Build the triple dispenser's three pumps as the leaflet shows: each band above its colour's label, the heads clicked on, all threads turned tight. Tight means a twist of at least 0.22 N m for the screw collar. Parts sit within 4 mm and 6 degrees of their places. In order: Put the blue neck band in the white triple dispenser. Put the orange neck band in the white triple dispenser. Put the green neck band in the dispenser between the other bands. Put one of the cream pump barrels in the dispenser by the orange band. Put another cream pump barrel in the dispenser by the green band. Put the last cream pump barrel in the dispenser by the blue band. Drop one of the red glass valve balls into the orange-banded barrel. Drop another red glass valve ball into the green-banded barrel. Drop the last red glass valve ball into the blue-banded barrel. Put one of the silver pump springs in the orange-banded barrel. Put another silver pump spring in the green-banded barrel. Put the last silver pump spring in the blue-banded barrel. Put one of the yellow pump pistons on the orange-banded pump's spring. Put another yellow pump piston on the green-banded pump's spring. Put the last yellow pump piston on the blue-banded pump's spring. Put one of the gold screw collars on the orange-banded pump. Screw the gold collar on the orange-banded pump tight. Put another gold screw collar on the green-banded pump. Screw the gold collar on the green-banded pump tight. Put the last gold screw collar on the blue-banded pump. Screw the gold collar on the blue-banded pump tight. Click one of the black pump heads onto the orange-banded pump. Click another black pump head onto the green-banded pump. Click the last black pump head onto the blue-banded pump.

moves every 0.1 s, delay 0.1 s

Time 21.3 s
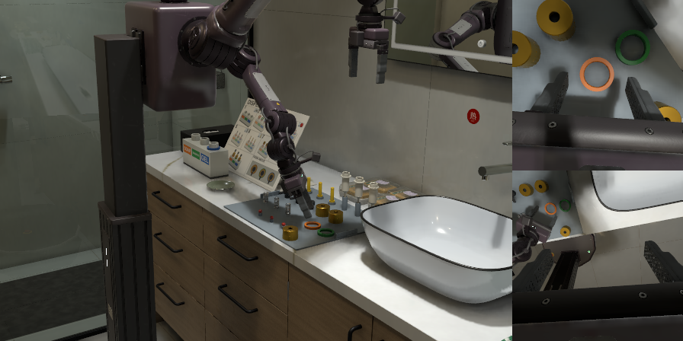C517 R572566664500600500543500410110e517489612 L542675710541591493484500401069e489567773

L499499501
hold
hold
L503506499
L508514498
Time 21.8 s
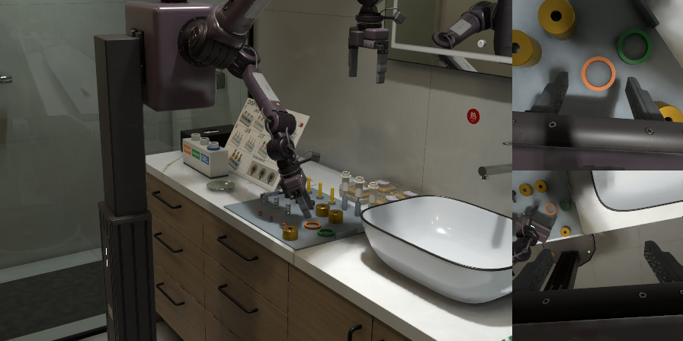C517 R572566664500600500543500410110e517489612 L542675710542591493484500401069e489567773

L507517498
L503516498500500500479
L500513500
L498508500
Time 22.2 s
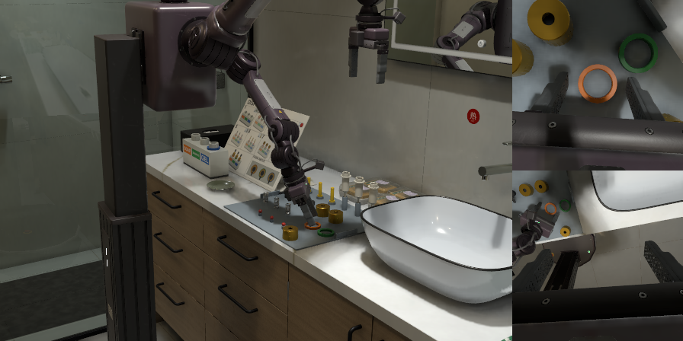C517 R572566664500600500543500410110e517489612 L545682709541591494484500401069e489572768

L498503501
hold
hold
hold
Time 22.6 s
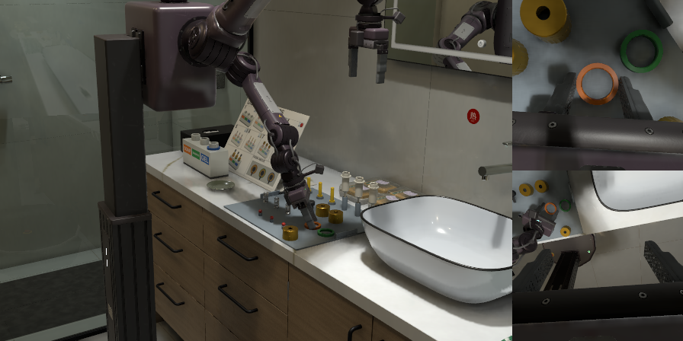C517 R572565664500600500543500410110e517489612 L545684709542591493484500401049e489573767

hold
hold
L499489501
L497478504
L490477514
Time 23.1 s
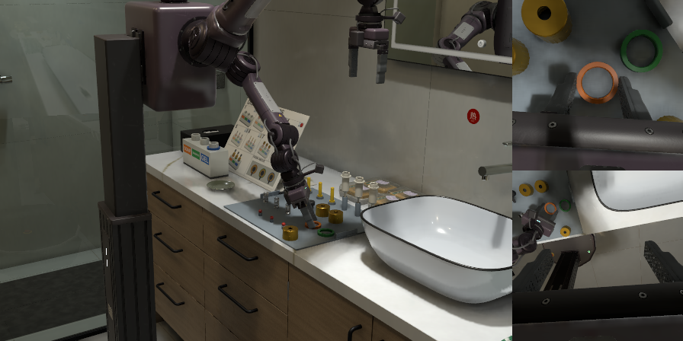C517 R572566664500600500543500410110e517489612 L545682709541591494484500401049e489572768

L483482526
L477486537499499500500e488481536
L473488543
L471489545500499500500
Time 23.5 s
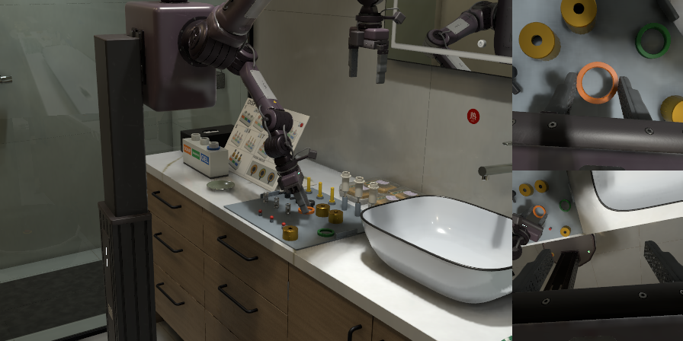C517 R572565664500600500543500410110e517488612 L538673722541591493485500401049e484562786

L471490546e468489542
L471490545e458497542
L471490545e454495539
L471490545500499500500e452493534
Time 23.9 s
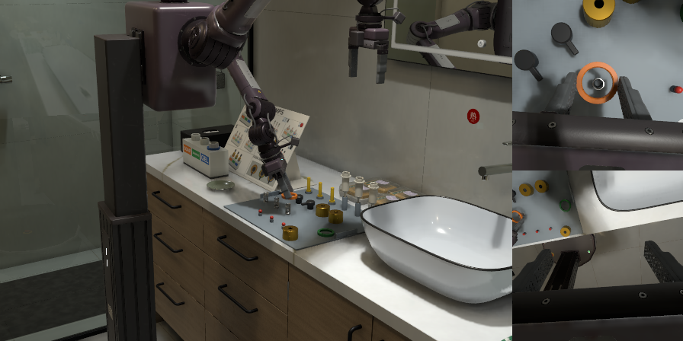C517 R572566664500600500543500410110e517489612 L525669743541591494485500401049e467558805

L472490545e447494530
L471491545e443495525
L471490545500499500500e446490519
L471490545e446489514
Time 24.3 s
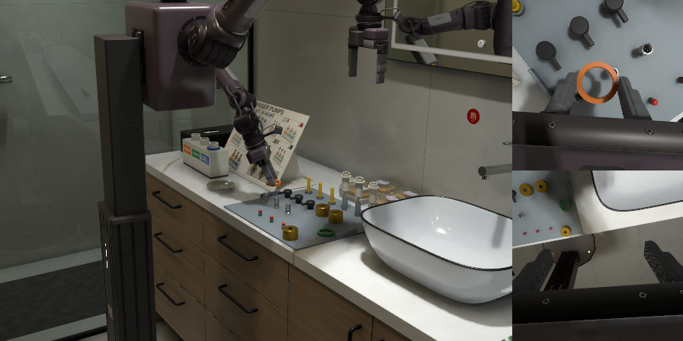C517 R572565665500600500543500410110e517489612 L513664763542591494486500401049e442554817

L472490545e444490509
L471490545500499500500
L472490546
L472490545
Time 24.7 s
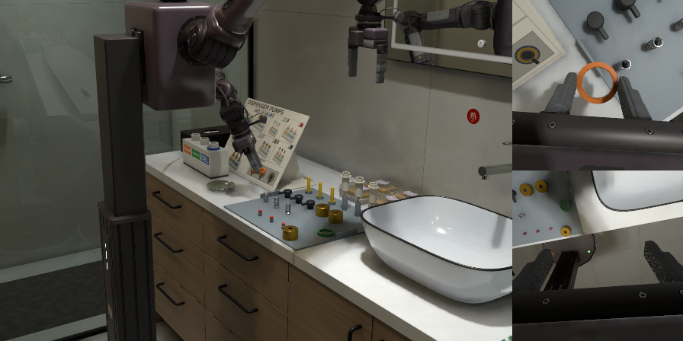C517 R571565665500600500543500410110e518488612 L501660783542591494488500401049e418549819

L472490545
L472490545500499500500
L471490544
L472490544
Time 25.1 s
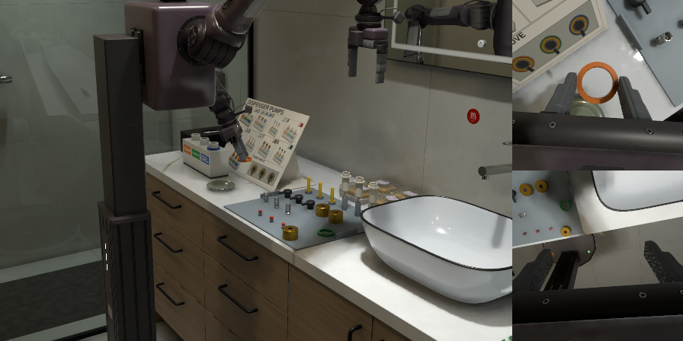C517 R571565665500600500543500410110e518488612 L490656801542591495488499401049e403545816

L472490544501499500500
L472489544
L472489544500499500500e482498490
L472489545e487501491
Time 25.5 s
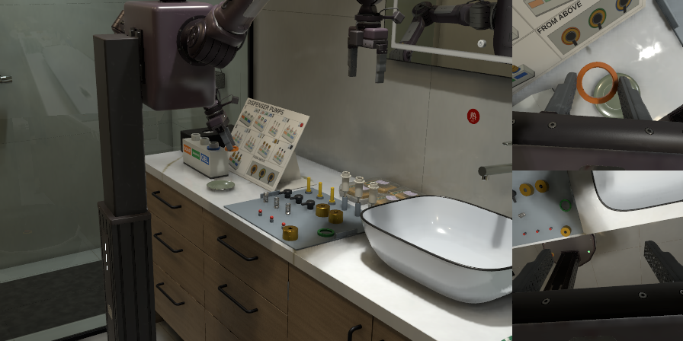C517 R571565665500600500543500410110e518488612 L478652821542591495489500401049e390542811

L472489545500499500500e490501494
L472490544
L472490543
L472491544
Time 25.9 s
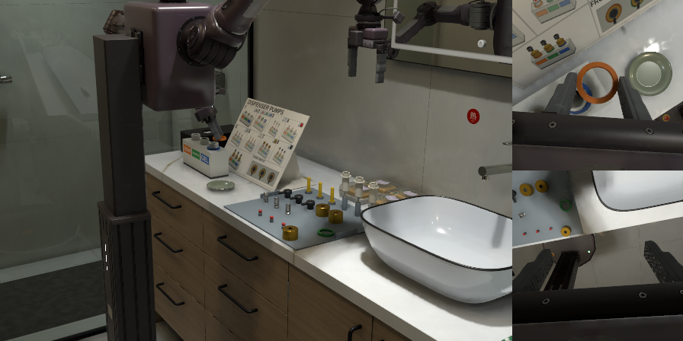C517 R571565665500600500543500410110e518489612 L466647842542590495490500400049e385542808

L472493544500499500500
L472496544
L472500544
L473503543501499500500
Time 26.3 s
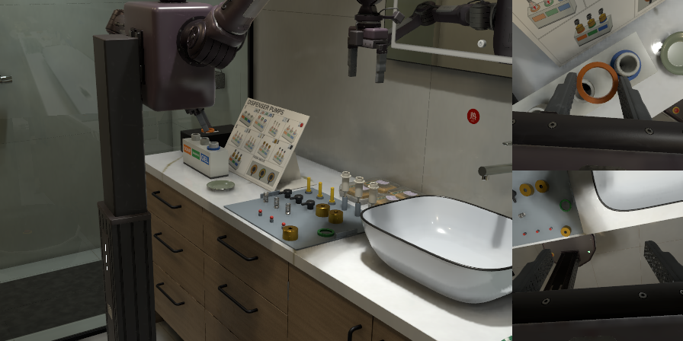C517 R571565665500600500543500410110e518489612 L452645865543590495491499400049e390542811

L474506540
L480507531
L486508520501499501500
L493509509
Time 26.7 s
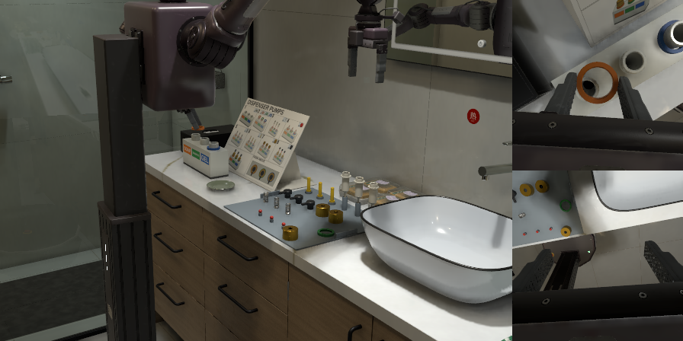C517 R571565665500600500543500410110e517489612 L443648881543590496492499400049e400546816

L497509501
L499505499
hold
hold
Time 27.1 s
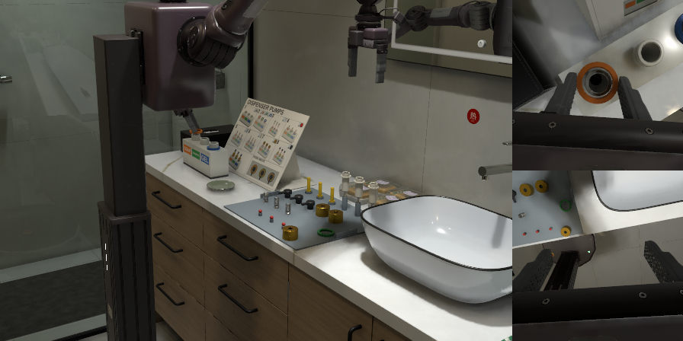C517 R571565665500600500543500410110e517489612 L442651883542591497492500400049e402547816

hold
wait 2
L500498497
L500498496
hold
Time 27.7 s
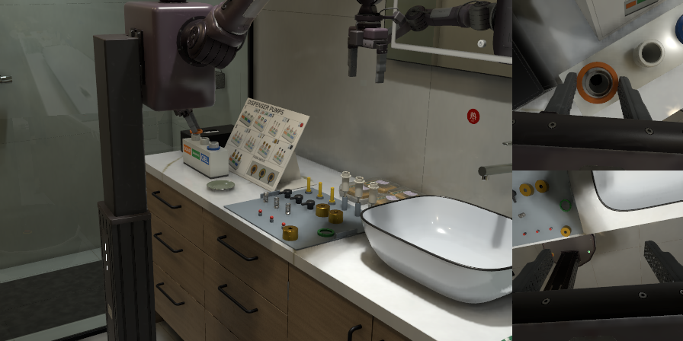C517 R571565665500600500543500410110e517489612 L442651882542591497493500400049e401547816

hold
hold
L499500499
L498501499
L498503498
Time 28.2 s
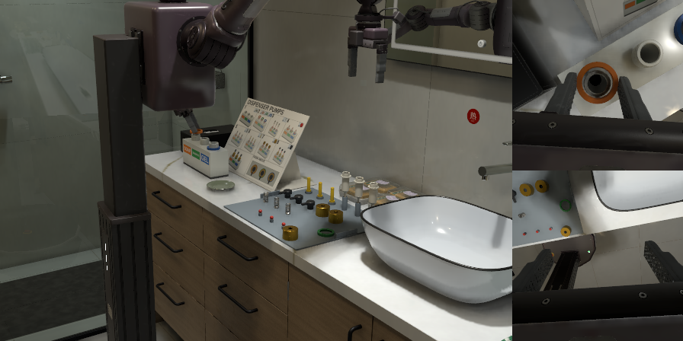C517 R571565665500600500543500410110e517489612 L441652882542591497493500400049e402547816

L499506498
L500510498
L500513499
L499511499
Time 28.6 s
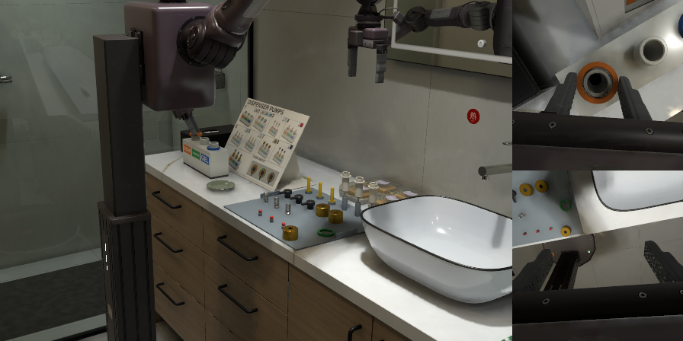C517 R571565665500600500543500410110e517489612 L441655882542591497492500400049e403548816

L499508498
L499503499
hold
hold
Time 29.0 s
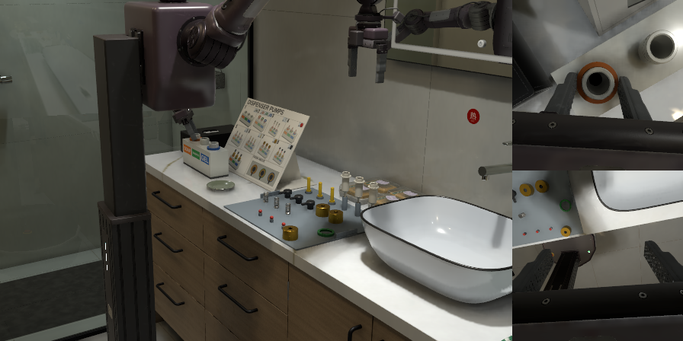C517 R571565665500600500543500410110e517489612 L441659882542591497493500400049e405551817

L500499498500500500514
hold
hold
hold
hold
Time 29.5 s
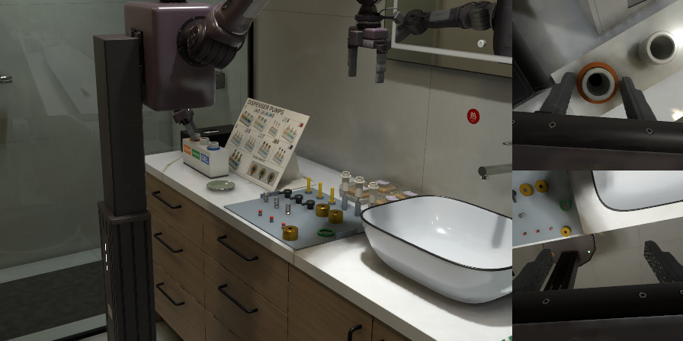C517 R571565665500600500543500410110e517489612 L441659882542591497493500400063e405551817

hold
L499496499
L499486499
L500476498500500500506
L503467493500501500500
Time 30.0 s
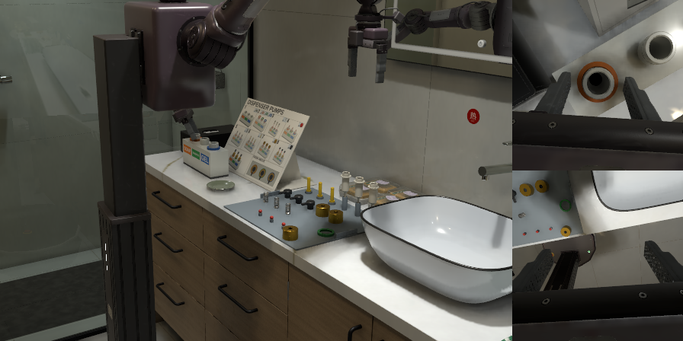C517 R571565665500600500543500410110e517489612 L441655882542591497493500400063e402548816

L508465484500502500500
L516478471500503500500
L523493459500503500500
L527502454500503500500
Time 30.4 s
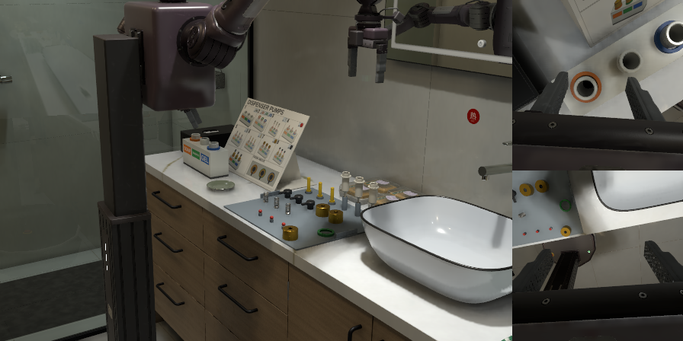C517 R571565665500600500543500410110e517489612 L445645876542591496490500401069e394543813

L528506453e487502493
L529508452499502500500e492503494
L529507451499503499500e495502497
L527508451500503499500
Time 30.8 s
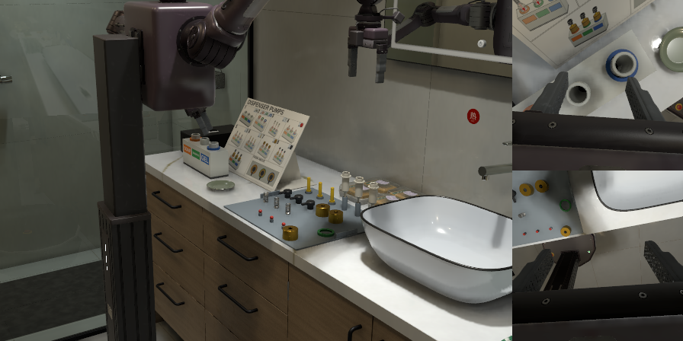C517 R571565665500600500543500410110e518488612 L458647855542591494487500401069e387543809

L528508452500503500500
L528507452500503500500
L528507451500502500500
L528508452500502500500
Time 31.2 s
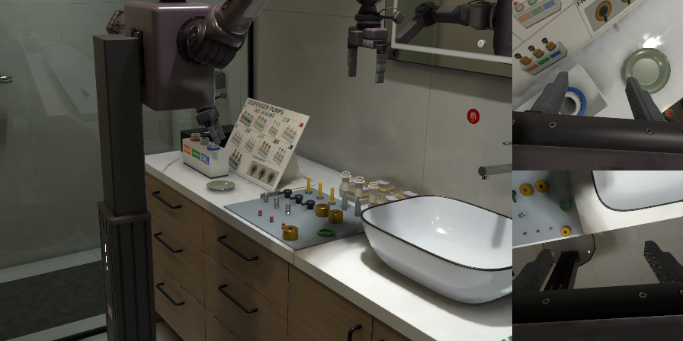C517 R571565665500600500543500410110e518489612 L470651834541591492482500402069e387543810

L528508452500503500500
L528507452500503499500
L528507452500502499500
L528508451500502500500
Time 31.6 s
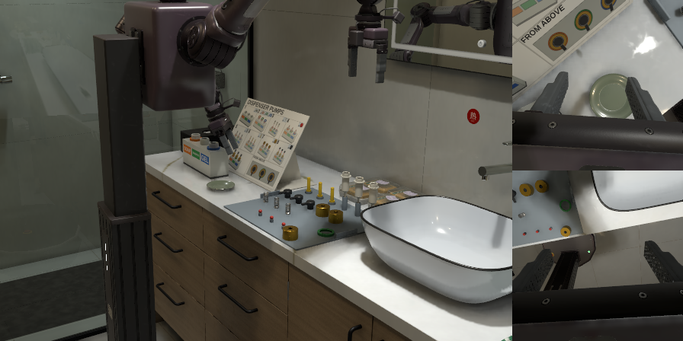C517 R572565665500600500543500410110e518489612 L484655810541591491478500402069e398545815

L528508452500503500500
L528507452500503500500
L528507452500503500500e546509508
L528507452
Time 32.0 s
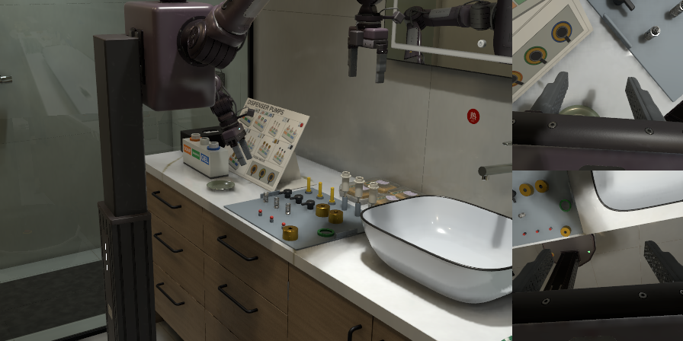C517 R572565665500600500543500410110e518488612 L497659789541591489474500403069e416549819

L528508453500502500500
L527508452500503500500
L527507453500503499500
L527508453e550518487
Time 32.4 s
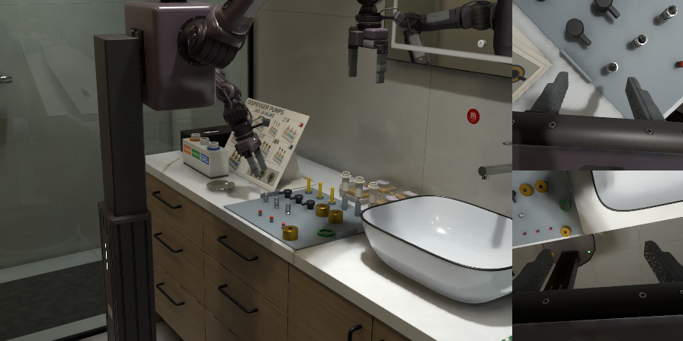C517 R572565665500600500543500410110e518488612 L508663770540591488471500404069e432554818

L528508453500502500500e551517483
L528507452500503500500e549516479
L527507453500503500500
L527507453500503500500
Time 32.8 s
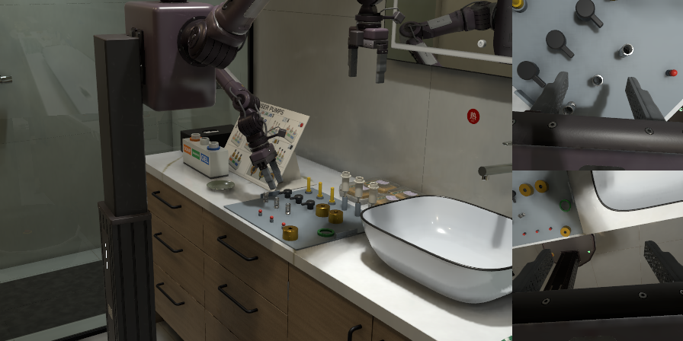C517 R572565665500600500543500410110e517488612 L522667746540591486467500406069e459564808

L527508453
L527508453500502500500
L527507453500503500500
L527507453500503499500
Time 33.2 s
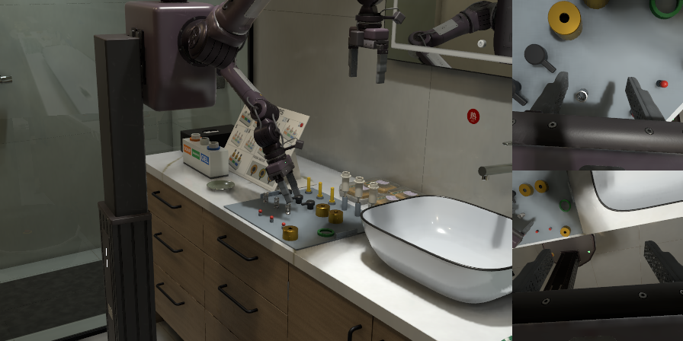C517 R572565664500600500543500410110e517488612 L534671725539591485464500407069e475572792

L527507454500502499500
L526507455500502500500
L525507457500503500500
L519505466
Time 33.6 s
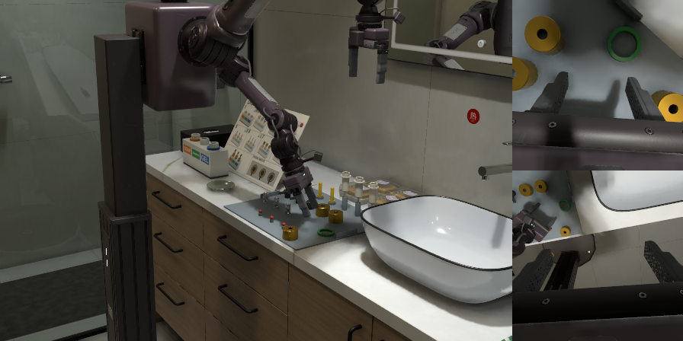C517 R572566664500600500543500410110e517488612 L545674707539591484461500408069e483576777

L512502478
L505501490
hold
hold
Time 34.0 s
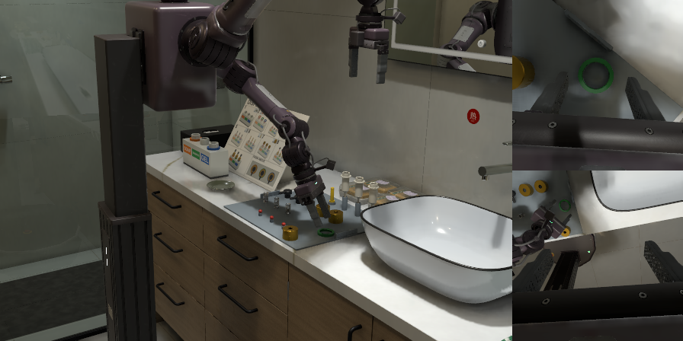C517 R572566664500600500543500410110e517488612 L552676695538591483459500409069e487579764

hold
hold
hold
L499499501
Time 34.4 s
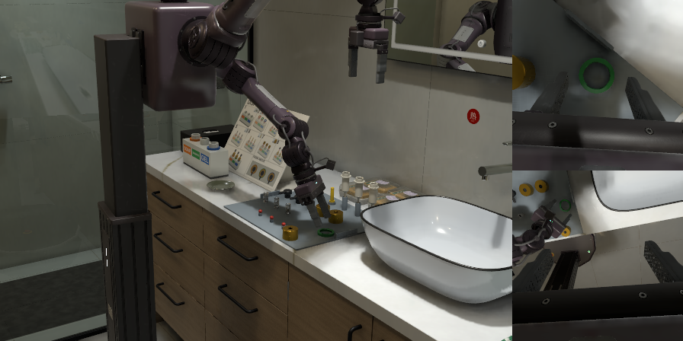C517 R572566664500600500543500410110e517488612 L552676696538591483459500409069e487579764

L498499502
hold
hold
L499500501
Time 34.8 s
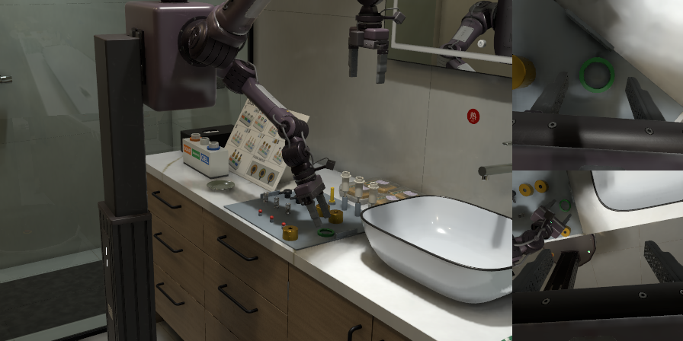C517 R572566664500600500543500410110e517488612 L551676696538591483459500409069e487579765

hold
L501503499
L505508497
L506512496
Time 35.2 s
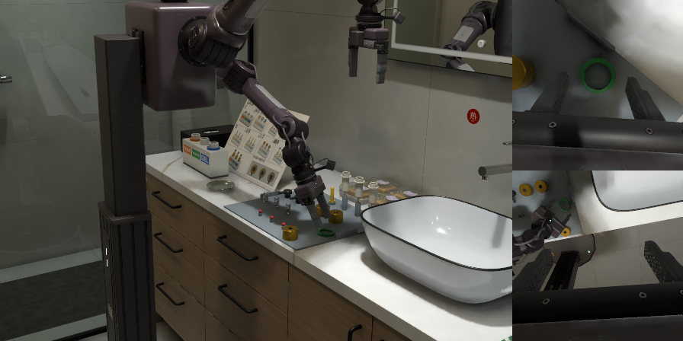C517 R572566664500600500543500410110e517488612 L552678696538591483459500409069e487579762

L503513498
L500511499500501500479
L499508501
L499504501
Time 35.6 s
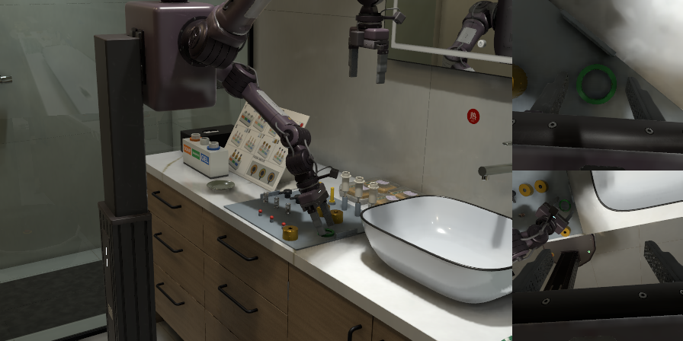C517 R572566664500600500543500410110e517488612 L554683695538591483459500409069e487581759

hold
hold
hold
hold
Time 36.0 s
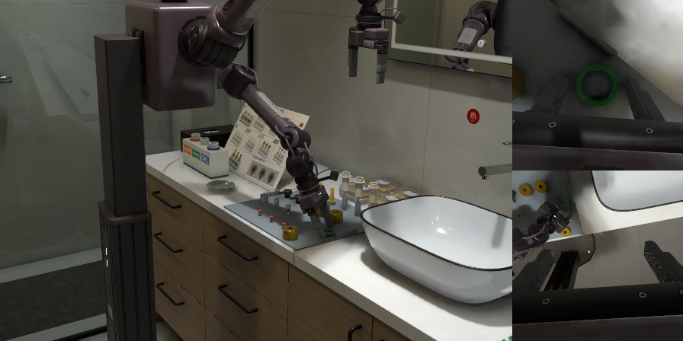C517 R572566664500600500543500410110e517488612 L554684695538591483458500409061e486582758

hold
hold
hold
L498499501499500499497
hold
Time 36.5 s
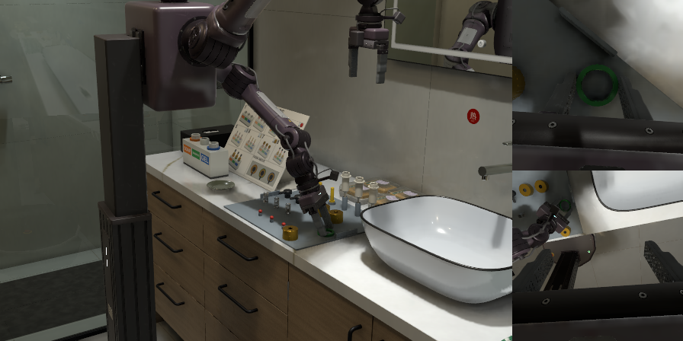C517 R572566664500600500543500410110e517488612 L554684695538591483458500409050e486582759

L499499500500500500500
hold
hold
hold
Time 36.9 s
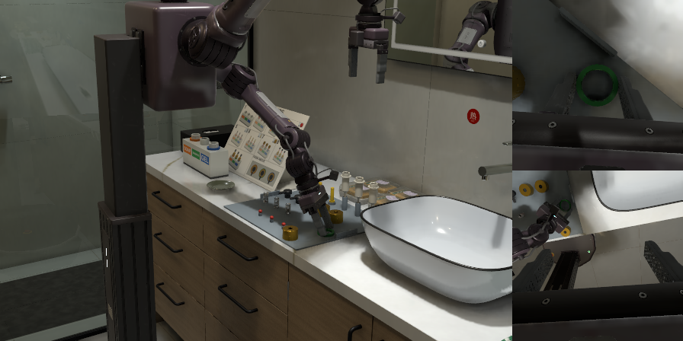C517 R572566664500600500543500410110e517488612 L554684695538591482458500409050e486582758

hold
L498499501
hold
hold
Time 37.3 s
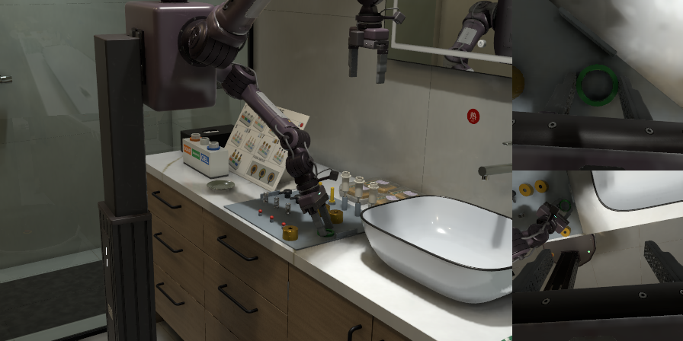C517 R572566664500600500543500410110e517488612 L554684695538591482458500409050e486582758

L498488501
L496478504
L490477516
L482482529
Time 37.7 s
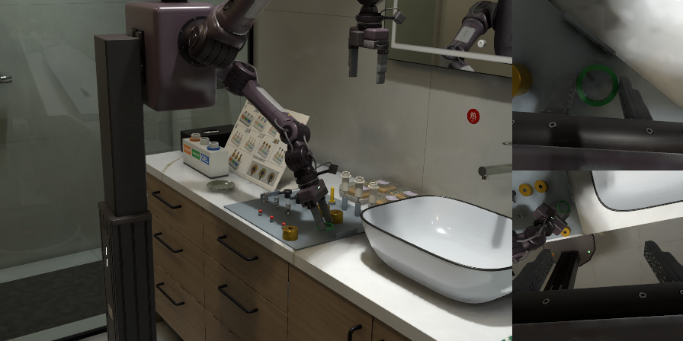C517 R572566664500600500543500410110e517488612 L552677698538591482458500409050e486578766

L475486540
L471490545
L470491547
L470491546
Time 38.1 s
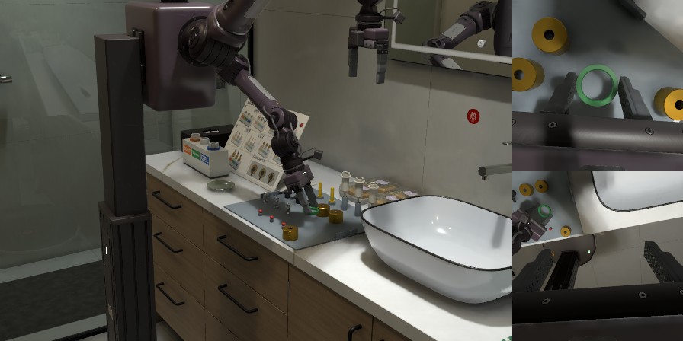C517 R572565665500600500543500410110e517488612 L541672717539590482458500409050e478573787

L470491546
L470491546e470482536
L469491547e467480534
L470491548e463481531
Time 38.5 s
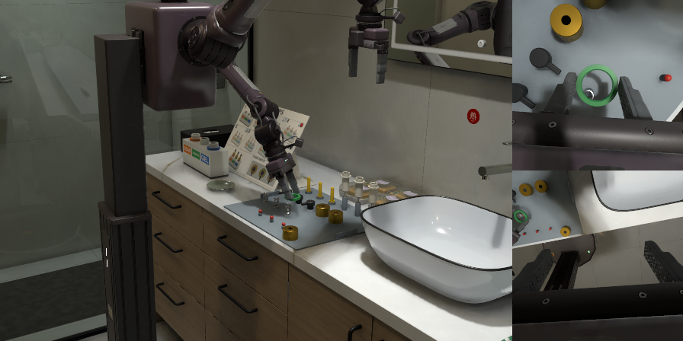C517 R572566664500600500543500410110e517489612 L530668735539591482458500409050e468567800

L470491548e460482527
L470491547e459482523
L470491547
L471491546
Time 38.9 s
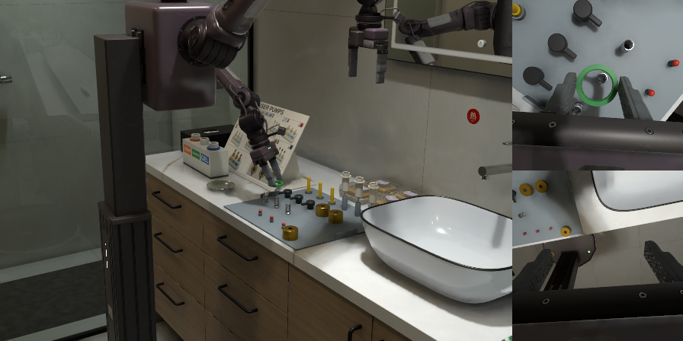C517 R572566665500600500543500410110e517489612 L517664756539591482458500409050e450559813

L471491546
L470491547
L470491546
L471491546
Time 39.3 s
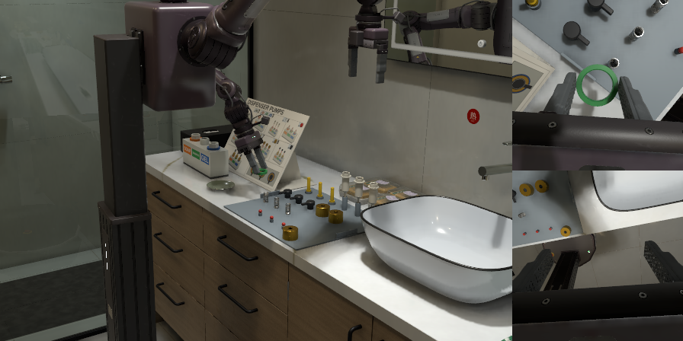C517 R572565665500600500543500410110e517489612 L504660777539590482458500409050e428551819

L470491547
L470491547
L471491546
L471491546
